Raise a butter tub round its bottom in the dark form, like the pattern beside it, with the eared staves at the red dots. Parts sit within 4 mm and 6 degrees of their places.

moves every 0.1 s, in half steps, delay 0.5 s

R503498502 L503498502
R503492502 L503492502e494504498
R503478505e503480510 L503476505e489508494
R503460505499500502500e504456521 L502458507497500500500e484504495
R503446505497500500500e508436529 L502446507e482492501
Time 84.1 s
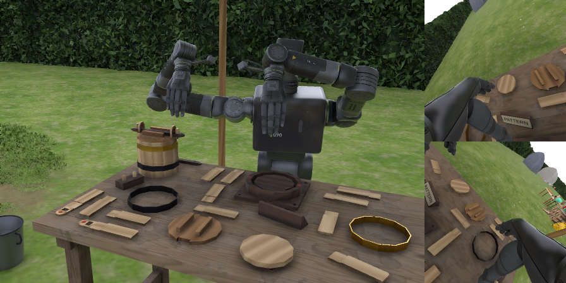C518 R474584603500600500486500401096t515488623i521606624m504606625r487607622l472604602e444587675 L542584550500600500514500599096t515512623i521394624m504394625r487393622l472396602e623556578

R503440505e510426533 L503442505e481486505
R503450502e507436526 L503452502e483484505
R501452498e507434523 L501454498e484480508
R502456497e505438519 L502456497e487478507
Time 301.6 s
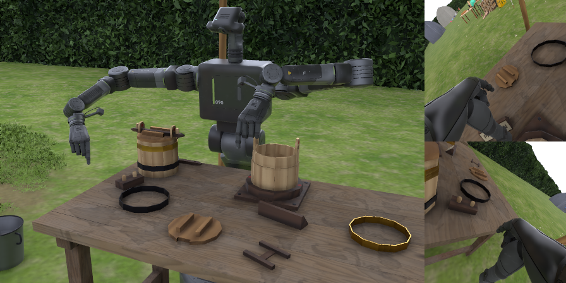C518 R377640623515598487534483407057t515498625i515595626m506543575r490540567l478539560e391575715 L523602565500599510558492581059t516505625i516406626m506457574r490460566l479460559e614546584

R565500414505512487500t500503500i500496500e497506436 L409562515504474518500t500499500i500502500e400530478
R564496415510514487500t500508501i500491501m500500498r500501498l500501498e497496429 L416568513501474518500i500499500
R564494415514514488500t500501500i500498500m501500500r500501500l500501500e501488422 L422574512498472519500
R561496419523514490500i500502500m500500501 L432582512495470519500
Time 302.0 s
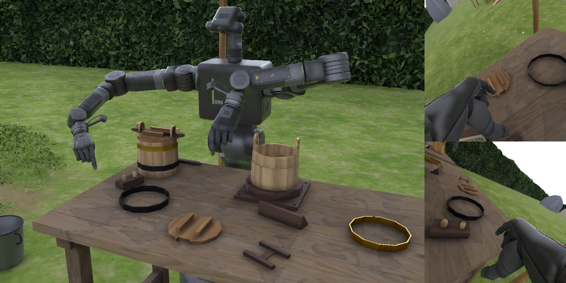C518 R390641606530593478524470408052t515501625i515592625m506543573r490540566l479539560e390580705 L501610568492598517543488590049t515497625i515410626m506457574r490460566l479460559e591546575

R555496424530514491500m500500501r500500501l500500501 L437582512494468521500
R543502439533512493500 L449576510491466521500
R531506453531510493500 L459564511490468520500e434568509
R519504476521508496500 L477538507492480514500
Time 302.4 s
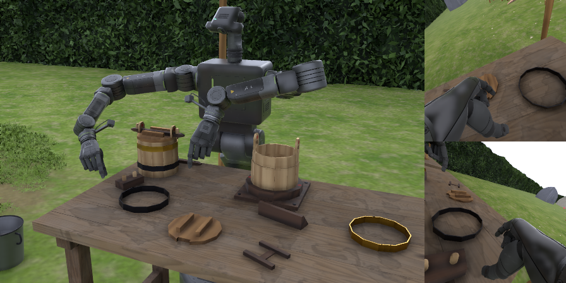C518 R401642590536591479514472405045t515505625i515587626m506543574r490540566l479539559e390580695 L483621570479596517529490595047t515496625i515412626m506457574r490460566l479460559e576551572

R509500492
hold
R503496502
hold
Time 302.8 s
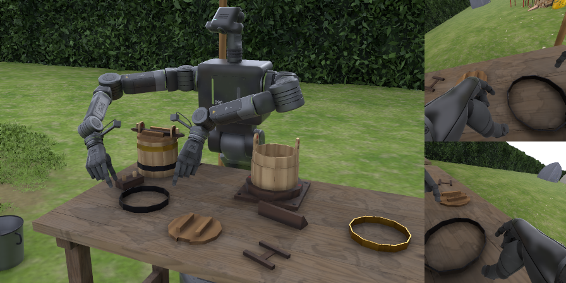C518 R413643574541591496503494400047t515504625i515589626m506543574r490541566l478540560e393574671 L467640572462592505506497600047t515496625i515411625m506457574r490460566l479460559e556570571

hold
hold
hold
hold
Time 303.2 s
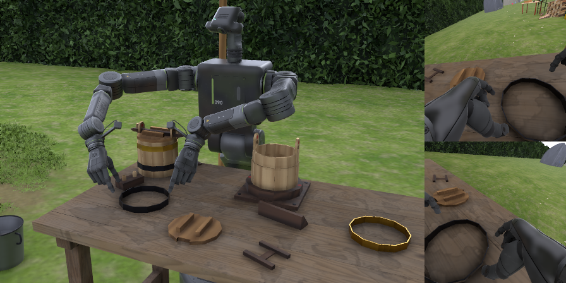C518 R415643572543590501500501400047t515504625i515589626m506543574r490541566l478540560e394573669 L465643572458591500500500600047t515496625i515411625m506457574r490460566l479460559e554572572

R505520504 L502520504
R506542505499498502500 L503542505
R508554503 L501554506
R507546501e506524489 L496546502e498554506
R512536501 L493538502
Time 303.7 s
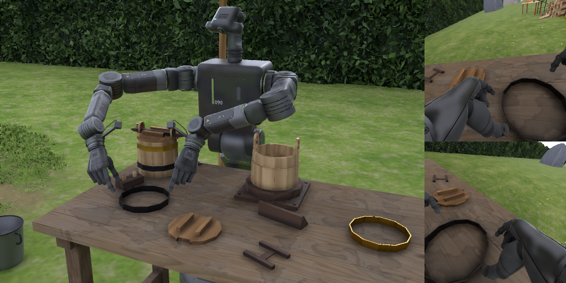C518 R415643572543591500500500400047t515504625i515589626m506543574r490541566l478540560e394573669 L465643572458591500500500600047t515496625i515411625m506457574r490460566l479460559e554572572

R513524503 L494526501502498501500
R514510501 L492510501
R514502501 L489502501
R517498501 L486498502
